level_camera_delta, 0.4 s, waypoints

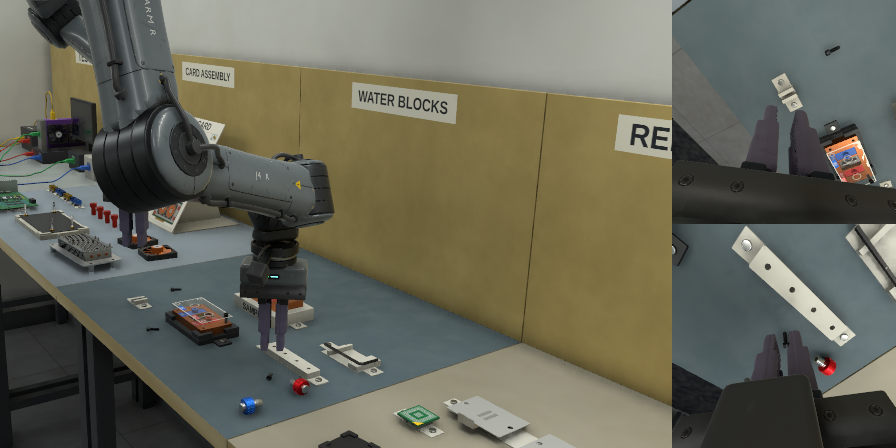R -79 452 1051, -1 100 -1, 100 1 0, 12. L -356 384 1336, 0 100 0, 100 0 -4, 16. Base. Camera 505, 1 25 97, 100 -3 0

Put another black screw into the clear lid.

R499538495500508499506 L520496474500426500500 B500500500
